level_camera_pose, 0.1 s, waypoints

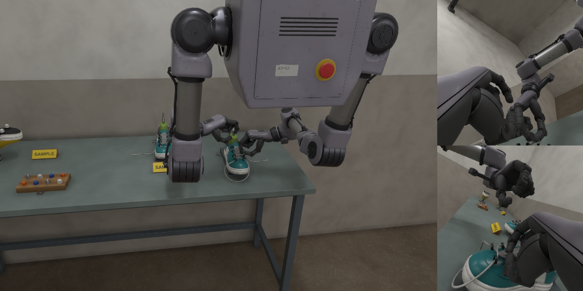R 118 601 1177, -52 85 -9, -84 -49 23, 0, tips 16 39 109, 21 51 110, 5 43 68, -12 41 60, -27 39 54. L 74 509 1151, 74 62 27, -56 78 -27, 6, tips 15 -31 109, 22 -61 110, 5 -43 74, -11 -40 66, -27 -38 59. Base. Camera 1496, 1 43 90, 100 -3 0
R529650544448585491416451523000t500500500i500500500m500500500r500500500l500500500 L518627538574562527444578473006t500500500i500500500m500500500r500500500l500500500 B500500500

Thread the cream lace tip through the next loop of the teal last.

R530650545448585492416450519000t500504498i499495497 L518626538571565527441576473006t500500499m500500499l500500498
